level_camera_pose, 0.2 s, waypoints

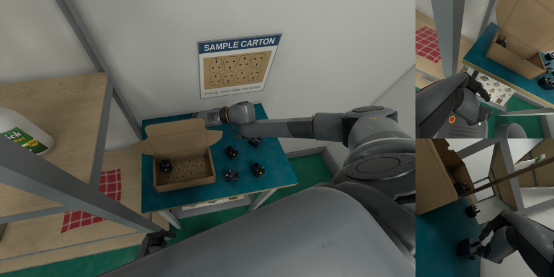R -48 623 468, -47 79 40, -88 -37 -31, 4, tips 17 32 124, 25 61 125, 6 44 75, -13 40 67. L -113 672 36, 80 55 24, 53 -47 -71, 4, tips 17 -32 123, 25 -61 125, 6 -44 75, -13 -40 67. Base. Head -21 57. Camera 1491, 0 84 54, 100 0 0
R488656367453579540412463469004t500500500i500500500m500500500r500500500 L472668259580555524553453429004t500500500i500500500m500500500r500500500 B500500500 E500500

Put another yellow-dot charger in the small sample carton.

R488658367453579540412464469004 Lt500501501 E501500
